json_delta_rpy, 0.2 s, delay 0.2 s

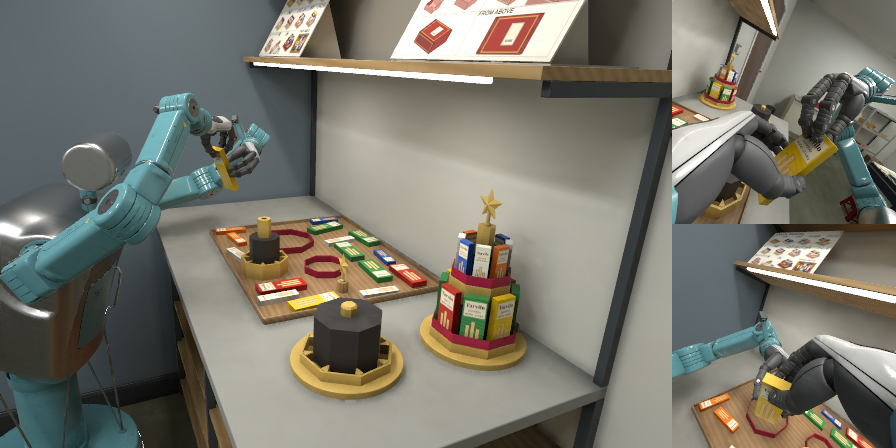R 508 65 333, -6 53 -84, 68 64 35, 14, tips 15 31 124, 21 59 126, 4 61 125. L 526 85 280, -67 -67 -34, -71 71 0, 40, tips 15 -18 124, 21 -73 126, 4 -74 125. Base. Camera 726 -1229 568, 7 94 -32, 100 -7 3

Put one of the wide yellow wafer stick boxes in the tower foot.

{"right": {"position": {"x": -2.1, "y": 0.6, "z": 23.7}, "grip": 0.00, "index": {"index_x": -0.7, "index_y": -2.8, "index_z": -0.4}, "middle": {"middle_x": 0.0, "middle_y": -1.1, "middle_z": -0.3}}, "left": {"position": {"x": -2.3, "y": 0.0, "z": 23.5}, "rotation": {"roll": 0.2, "pitch": -0.2, "yaw": 0.0}, "grip": 0.26}}
